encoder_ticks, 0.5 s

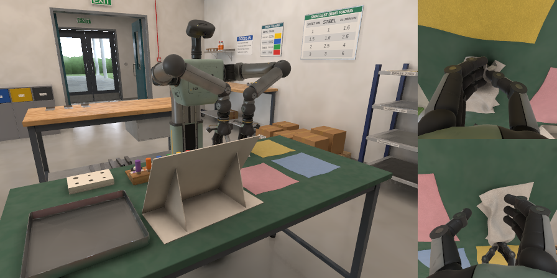R joints 103 16 -116 114 -64 4 5, 422 -46 77, -2 0 -100, -100 0 2, 60, tips 0 -39 145, 23 39 147, 0 39 146, -23 39 146. L joints 99 29 -120 121 -64 -5 -2, 401 130 43, -2 0 -100, 100 -1 -2, 0, tips 0 6 143, 23 -9 145, 0 -12 146, -23 -7 145. Torso joints 751. Base. Camera 1500 -772 537, -82 49 -30, 51 86 0
3217,2228,728,3340,1316,2088,2110,60,0,-39,145,23,39,147,0,39,146,-23,39,146,3172,2379,686,3424,1316,1994,2025,0,0,6,143,23,-9,145,0,-12,146,-23,-7,145,751,0,0,2048

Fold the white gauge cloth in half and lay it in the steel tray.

3181,2220,704,3308,1336,2059,2086,51,0,-36,145,23,36,147,0,36,146,-23,36,146,3173,2379,687,3424,1315,1994,2025,0,0,1,141,23,-6,145,0,-7,145,-23,-7,144,751,0,0,2048
